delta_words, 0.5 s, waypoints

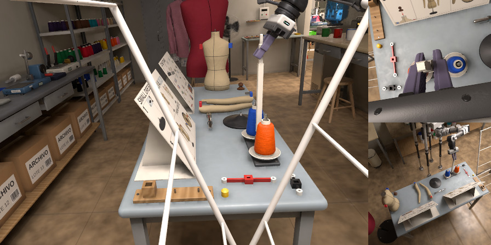R 221 132 832, -57 82 3, 3 -1 100, 12. Base. Camera 467, -3 38 92, 100 8 0

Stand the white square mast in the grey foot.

R right 6 down 10 near 5 tipnear 1 tipleft 1 close 12 B500500500
